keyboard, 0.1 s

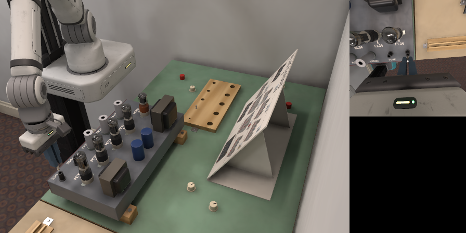R -354 632 623, 0 100 0, -44 0 -90, 5. Base. Camera 795, -3 62 78, 100 6 0

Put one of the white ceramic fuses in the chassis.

> f1 x5
